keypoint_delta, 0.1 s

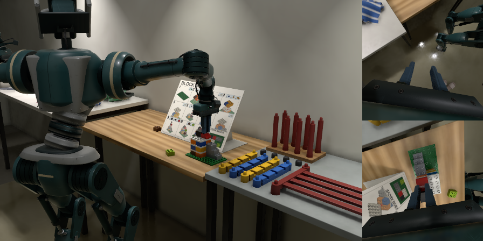R 103 466 1465, 0 100 0, -75 0 -66, 12. L -847 264 1777, 35 94 -1, -4 1 -100, 40. Base. Camera 584, 0 28 96, 100 1 0

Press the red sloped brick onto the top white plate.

R501505500498500500498500500 L502499501499500499499500499
